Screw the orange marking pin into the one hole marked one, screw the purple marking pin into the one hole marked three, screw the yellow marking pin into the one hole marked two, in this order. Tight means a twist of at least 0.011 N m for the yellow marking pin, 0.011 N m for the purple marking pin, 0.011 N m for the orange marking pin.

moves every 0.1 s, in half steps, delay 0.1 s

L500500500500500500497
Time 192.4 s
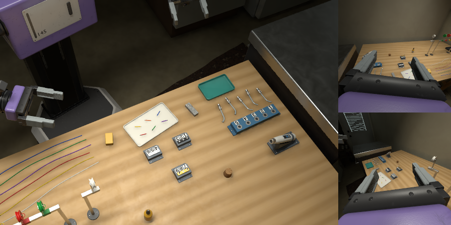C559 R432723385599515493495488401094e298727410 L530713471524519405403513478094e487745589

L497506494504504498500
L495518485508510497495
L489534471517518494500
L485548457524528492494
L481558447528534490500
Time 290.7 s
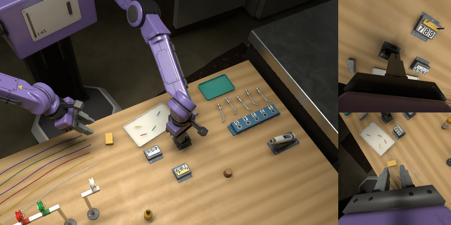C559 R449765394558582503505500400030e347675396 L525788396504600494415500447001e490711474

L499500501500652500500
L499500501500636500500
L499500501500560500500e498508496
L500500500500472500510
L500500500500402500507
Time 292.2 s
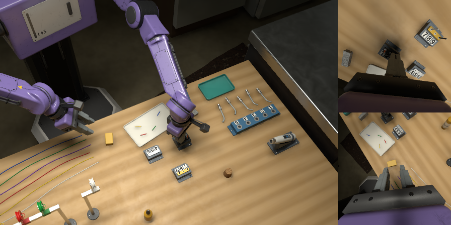C559 R449765394558582503505500400030e346675396 L525788396505600495435500424002e489711473

L500500500500650500500
L500500500500652500500
L500500500500638500500
L500500500500560500500
L500500500499470499510e497486500
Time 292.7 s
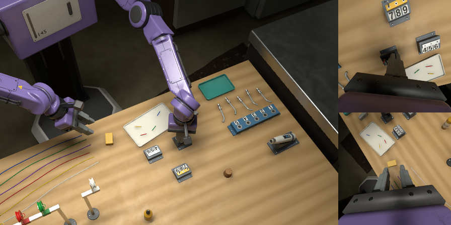C559 R449765394558582503505500400030e346675396 L525788396499600493401500512002e491713474

L500500500499400499507
L500500500500366500500
L501498501500354500500
L500500500500350500500
L500498500500348500500
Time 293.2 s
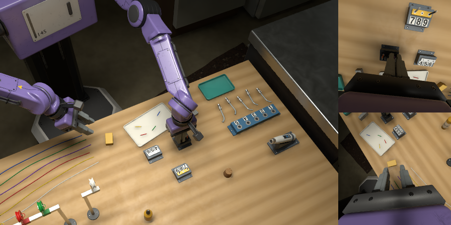C559 R449765394558582503505500400030e346675396 L525788396504600495421500439007e490711473

L500500500500362500500
L499500501500440500500
L499500501500530500493
L500500500500600500500e510484509
L500498500500634500500
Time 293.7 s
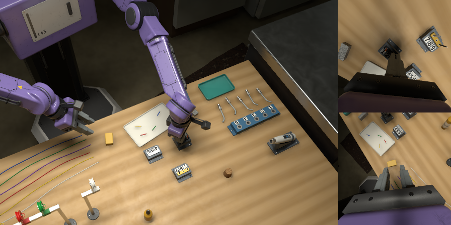C559 R449765393558582503505500400030e346675396 L525788396506600497449500414002e488712472

L500498500499646499500
L500498500499650499500
L500498500500652500500
L500498500500638500500
L500498500500560500500
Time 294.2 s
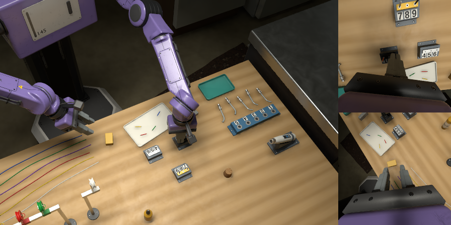C559 R449765394558582503505500400030e347674396 L525788396500600493400500495001e491711474

L500498500499470499510
L500498500499400499507
L500500500500366500500e489484498
L500500500500354500500
L500500500500350500500
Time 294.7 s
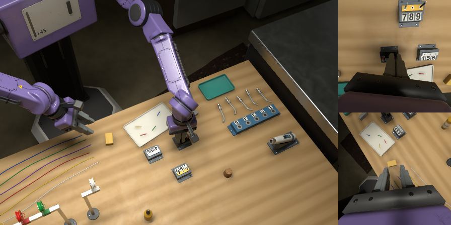C559 R449765394558582502505500400030e347674396 L525788396502600494406500466007e491711474

L500500500500348500500
L501498501500364500500
L499500501500440500500
L500500500500530500493
L500500500500600500500
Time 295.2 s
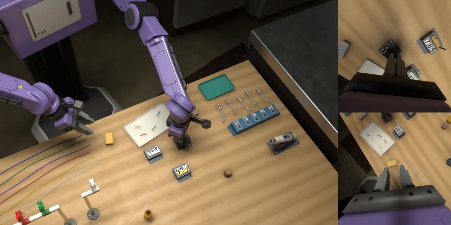C559 R449765394558582503505500400030e347675396 L525788396506600497459500409006e488713472

L500500500500634500500e513488512
L500500500500646500500
L500500500500650500500
L500500500500652500500
L500500500500636500500
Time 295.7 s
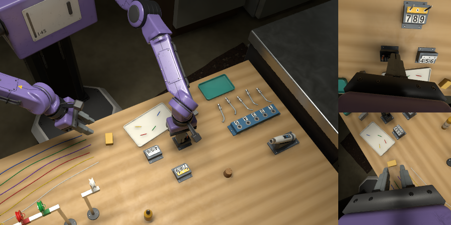C559 R449765394558582503505500400030e347675396 L525788396502600494403500475002e490712474

L500500500499560499500
L500500500499470499510
L500500500499400499507
L500500500499366501500e488480495
L500498500499354501500
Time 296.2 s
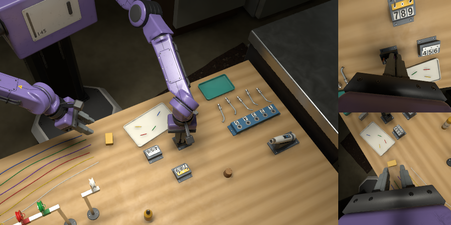C559 R449765394558582503505500400030e347675396 L525788396502600493401501484007e491712474

L499500501500350500500
L500498500500348500500
L501498501500362500500
L501500501500436500500
L500500500500524500493
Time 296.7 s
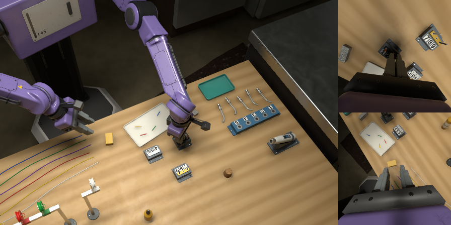C559 R449765394558582503505500400030e346675396 L525788396506600497458500409007e488712472

L500500500500592500500
L500500500500624500500
L499500501500636500500
L499500501500640500500
L499500501500642500500
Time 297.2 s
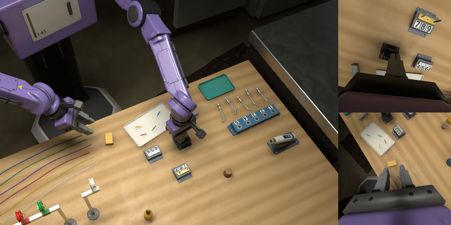C559 R449765394558582503505500400030e346675396 L525788396503600494413500450002e490711473

L499500501500634500500
L499500501500598500500
L499500501500556500500
hold
hold
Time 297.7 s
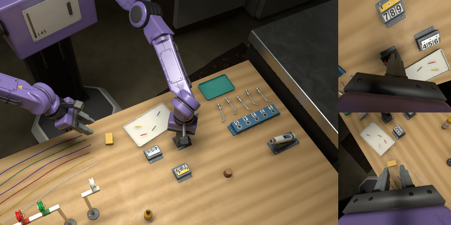C559 R449765394558582503505500400030e346675396 L525788396499600493402500519002e492714474

hold
hold
L500500500500458500510
L500500500500414500507e494484500
L500500500500380500500
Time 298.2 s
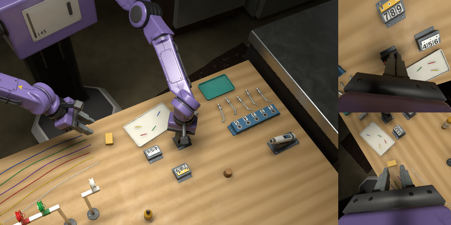C559 R449765394558582503505500400030e346675396 L525788396499600493401500511012e492713474

L500498500500366500500
L500498500500362500500
L500498500500360500500
L501498501499358499500
L501500501499372499500
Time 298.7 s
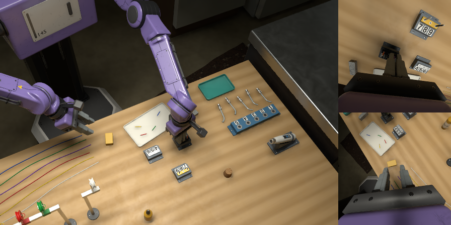C559 R449765394558582503505500400030e346675396 L525788396505600495430500428007e490712473

L500500500499448499500
L500500500500534500493e499492501
L499500501500602500500
L501500501500634500500
L500500500500646500500
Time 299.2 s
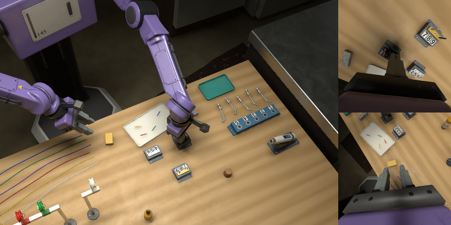C559 R449765394558582503505500400030e346675396 L525788396505600495435500424002e489711473

L500500500500650500500
L500500500500652500500
L500500500500638500500
L500500500500560500500
L500500500500472500510
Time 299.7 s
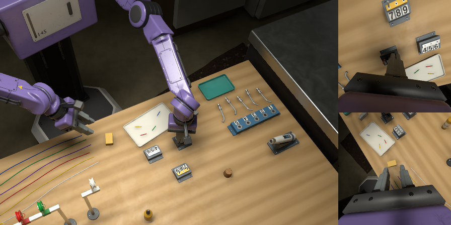C559 R449765394558582503505500400030e346675396 L525788396499600493401500512001e491713474

L500500500500400500507
L500500500500366500500e489480498
L500500500500354500500
L500500500500350500500
L500500500500348500500
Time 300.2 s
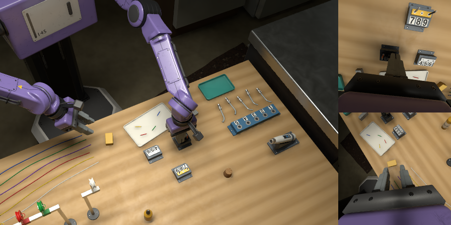C559 R449765394558582503505500400030e346675396 L525788396503600494415500448007e490711474

L501498501499362499500
L499498501500440500500
L500498500500528500493
L500500500500600500500
L500500500500634500500
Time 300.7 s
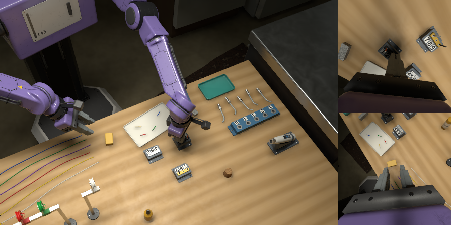C559 R449765394558582503505500400030e346675396 L525788396505600496442500418002e489712473

L500500500500648500500e512496511
L500500500500650500500
L500500500500652500500
L500500500499636499500
L500500500499560499500
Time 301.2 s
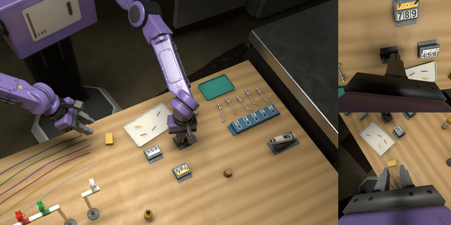C559 R449765394558582503505500400030e347675396 L525788396500600493400500495002e491712474

L500500500499470499510
L500500500500400500507
L500500500500366500500
L500500500500354500500
L499500501500350500500e480496487
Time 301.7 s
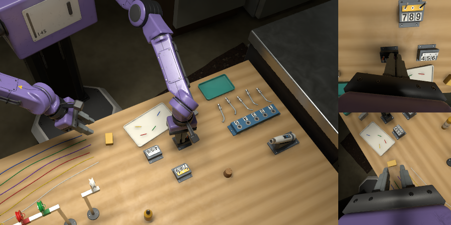C559 R449765394558582503505500400030e347675396 L525788396503600494410500456007e491711474

L500498500500348500500
L500498500500364500500
L500498500500440500500
L500500500500530500493
L500500500500600500500
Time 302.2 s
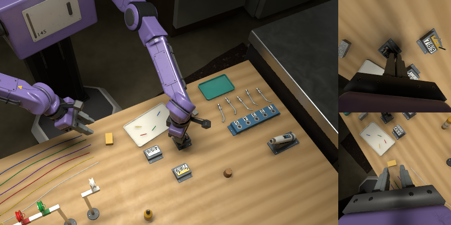C559 R449765393558582503505500400030e346675396 L525788396506600497459500409006e488713472

L500500500500634500500
L500500500500646500500
L500500500500650500500
L500500500500652500500
L500500500500638500500
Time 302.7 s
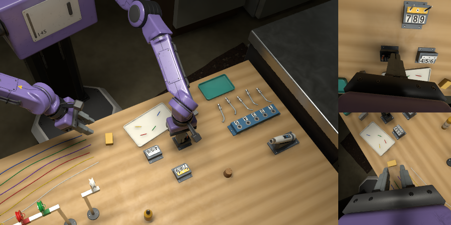C559 R449765394558582503505500400030e346675396 L525788396502600494403500475002e491712474

L500500500499560499500e500500500
L500500500497470500510
L500500500499400499507
L500500500500366500500
L501500501500354500500
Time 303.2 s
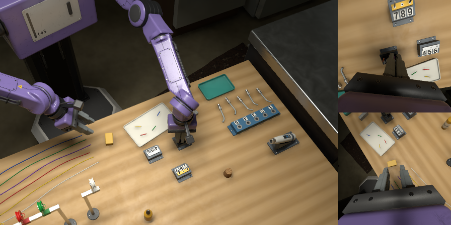C559 R449765394558582502505500400030e346675396 L525788396501600493401500485007e491712474

L500500500500350500500
L500498500500348500500
L500498500500362500500
L499500501500440500500
L499500501500530500493e503490503
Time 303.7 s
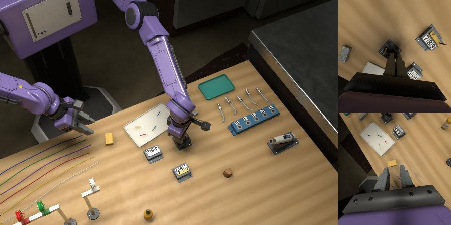C559 R449765394558582503505500400030e346675396 L525788396506600497458500409007e488712472

L500500500500600500500
L501500501500634500500
L500500500500646500500
L500500500500650500500
L500500500500652500500
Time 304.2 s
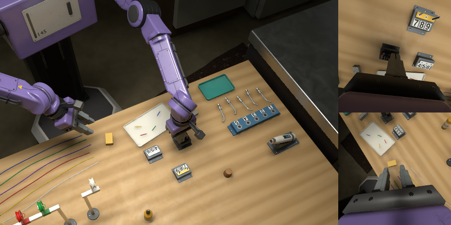C559 R449765394558582503505500400030e346675396 L525788396503600494410500456001e490711473

L500500500500638500500
L500500500500560500500
L500500500499470501510e494488500
L500500500499400499507
L500498500499366499500
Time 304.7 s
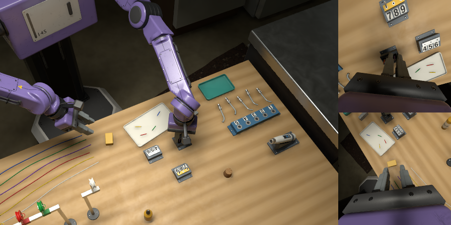C559 R449765394558582503505500400030e346675396 L525788396500600493400500494007e491712474

L500498500499354499500
L500500500500350500500
L501500501500348500500
L501500501500362500500
L500500500500436500500
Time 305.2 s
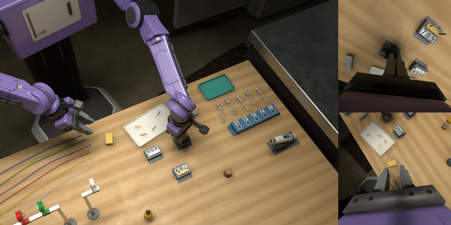C559 R449765394558582503505500400030e346675396 L525788396506600496443500418007e489711472

L500500500500522500493
L497500500500592500500
L499498501500624500500
L500498500500636500500
L499498501500640500500
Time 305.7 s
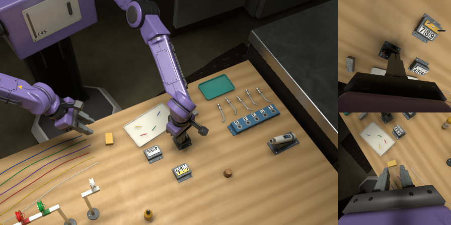C559 R449765394558582503505500400030e346675396 L525788396505600495424500435001e489711473

L499498501500642500500
L499498501500634500500
L499498501500598500500
L499498501500556500500
L499498501500524500500
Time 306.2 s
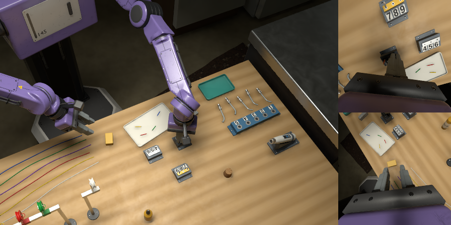C559 R449765393558582503505500400030e346675396 L525788396499600493401500514001e492713474

hold
hold
hold
L500498500500458500510e496490502
L500498500500414500507
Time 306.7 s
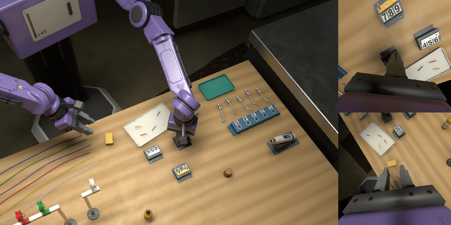C559 R449765393558582503505500400030e346675396 L525788396499600493402500520007e492714474

L500500500500380500500
L500500500500366500500
L501500501500362500500e484490494
L501500501500360500500
L500500500499358499500
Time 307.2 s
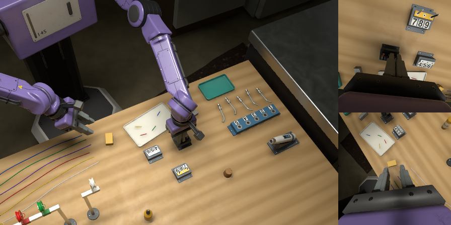C559 R449765394558582503505500400030e346675396 L525788396504600495418500443007e490711474

L500498500499372499500
L500500500500448500500
L500500500500534500493
L499500501500602500500
L499500501500634500500
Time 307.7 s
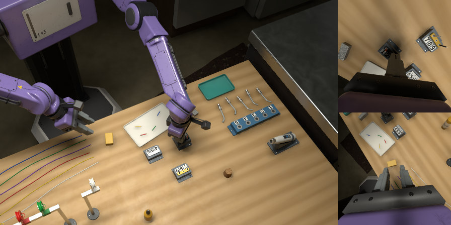C559 R449765394558582503505500400030e346676396 L525788396506600497449500414002e488712472

L499500501500646500500
L499500501500652500500e512502505
L499500501500652500500
L499500501500638500500
L499500501500560500500
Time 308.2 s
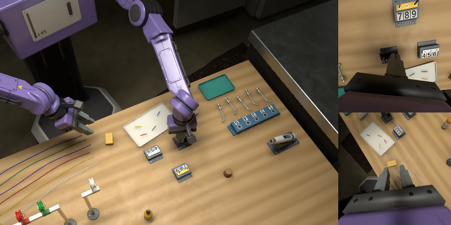C559 R449765394558582503505500400030e346675396 L525788396501600493400500495002e491711474

L499500501500472500510
L500500500500400500507
L500500500500366500500
L500500500500354500500
L501500501500350500500
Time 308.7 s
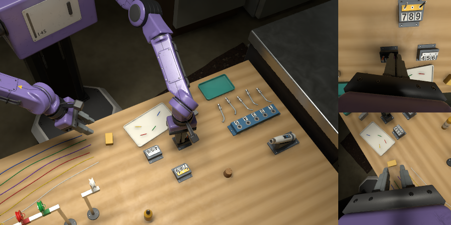C559 R449765394558582503505500400030e346675396 L525788396502600494406500466007e491711474

L501498501500348500500
L501498501500362500500
L500500500500440500500e486506492
L499500499500530500493
L500500500500600500500
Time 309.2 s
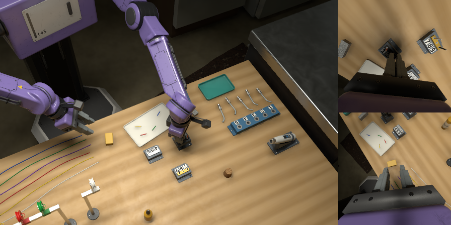C559 R449765394558582503505500400030e346675396 L525788396506600497459500409007e488713472

L500498500500634500500
L500498500500646500500
L500498500500650500500
L499498501500652500500
L499498501500636500500
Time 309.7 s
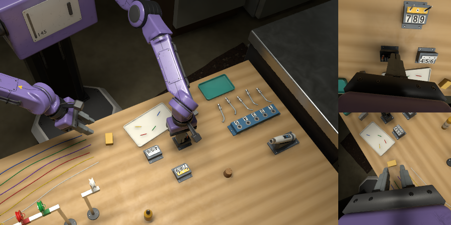C559 R449765393558582503505500400030e346675396 L525788396501600494401500485001e491712474

L499498501499560499500
L500498500499470499510e500490500
L500498500500400500507
L500498500500366500500
L500502500500354500500
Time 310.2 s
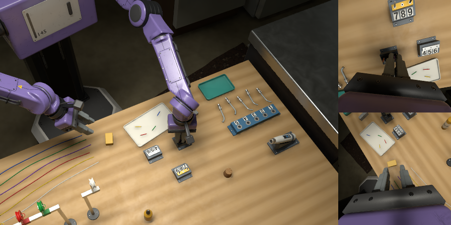C559 R449765394558582502505500400030e346675396 L525788396501600493401500484007e491712474

L500502500500350500500e481494491
Re500498500 L499500501500348500500
L500498503499364499500
L500500500499440499500
L500500500500530500493
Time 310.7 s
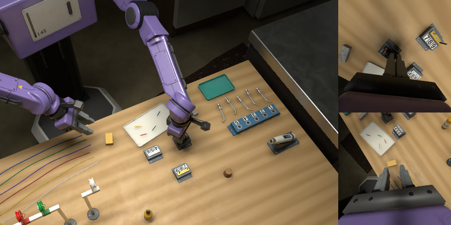C559 R449765394558582503505500400030e347675396 L525788396506600497457500409007e488712472

L500500500500600500500
L500500500500634500500
L500500500500646500500e515498511
L500500500500650500500
L500500500500652500500
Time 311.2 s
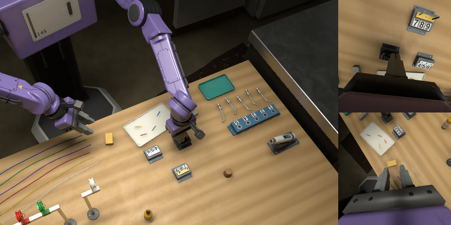C559 R449765394558582503505500400030e347675396 L525788396503600494410500456001e491711474

L500500500500636500500
L500500500500560500500
L500500500500472500510
L500500500500400500507e493484499
L500500500500366500500
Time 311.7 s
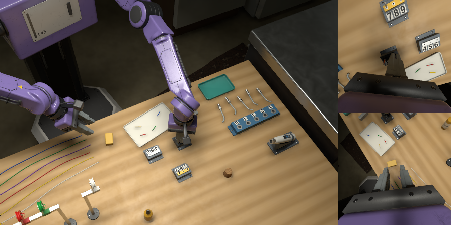C559 R449765394558582503505500400030e346675396 L525788396500600493400500503012e492713474

L500498500500354500500
L500500500499350499500
L500500500499348499500
L501500501499362499500
L500500500500440500500
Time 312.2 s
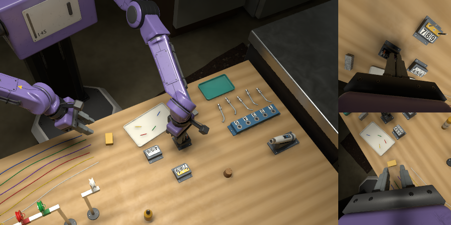C559 R449765394558582503505500400030e346675396 L525788396506600496451500413007e489712472

L500500500500530500493
L500500500500600500500
L500500503500634500500e516486509
L500500500500646500500
L499500501500650500500
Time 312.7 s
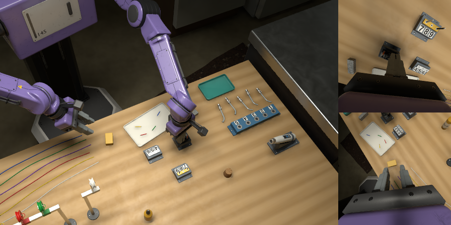C559 R449765394558582503505500400030e346675396 L525788396504600494421500439002e490711473

L499500501500652500500
L499500501500636500500
L499500501500560500500
L500500500500470500510
L500498500500400500507
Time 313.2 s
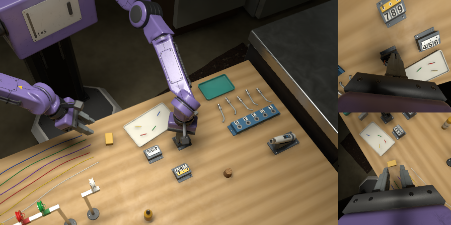C559 R449765394558582503505500400030e347675396 L525788396499600493400500509012e492713474

L500498500500366500500
L500498500500354500500e483486489
L500500500500350500500
L501500501500348500500
L501498501499362499500
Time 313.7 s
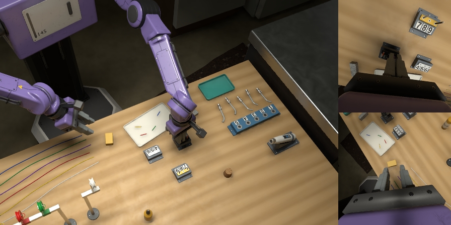C559 R449765394558582503505500400030e347675396 L525788396505600495428500431007e490711473

L499500501500438500500
L500500500500524500493
L500500500500592500500
L500500500500624500500
L500500500500636500500
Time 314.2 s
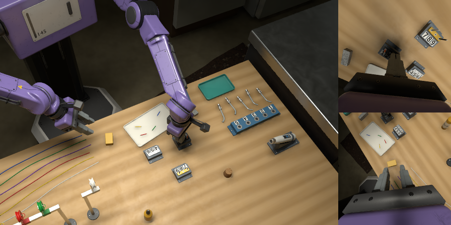C559 R449765394558582503505500400030e347675396 L525788396505600495430500428001e490711473

L500500500500640500500
L500500500500640500500
L500500500500634500500
L500500500500598500500
hold
